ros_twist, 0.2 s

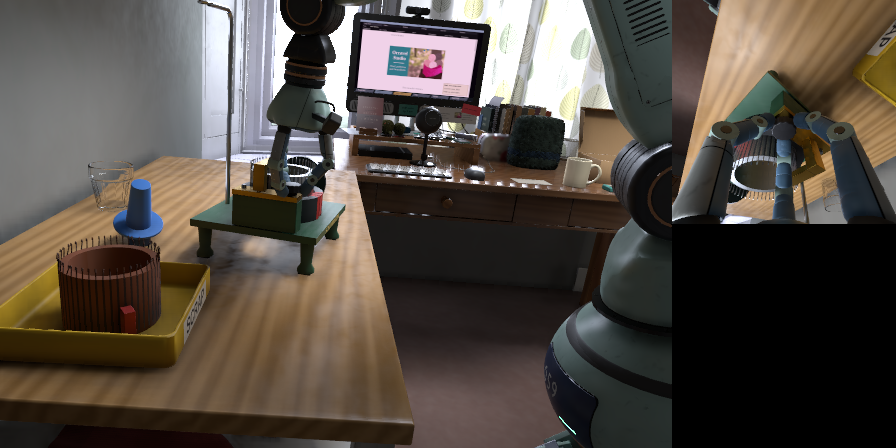R 439 -147 142, 7 -8 -99, 100 4 6, 25, tips 0 -20 148, 18 11 148, -18 10 148. Base. Camera 386 611 320, -2 -95 -30, -100 0 8

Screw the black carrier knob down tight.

twist: {linear: {x: 0.000, y: 0.001, z: 0.000}, angular: {x: 0.13, y: -0.18, z: -1.97}}
gripper: {position: 0.009}
thumb: {thumb_x: 0.000, thumb_y: 0.041, thumb_z: -0.017}
index: {index_x: -0.051, index_y: -0.030, index_z: -0.028}
middle: {middle_x: 0.049, middle_y: -0.028, middle_z: -0.029}
cmd_vel: {linear: {x: 0.000, y: 0.000}, angular: {z: 0.00}}
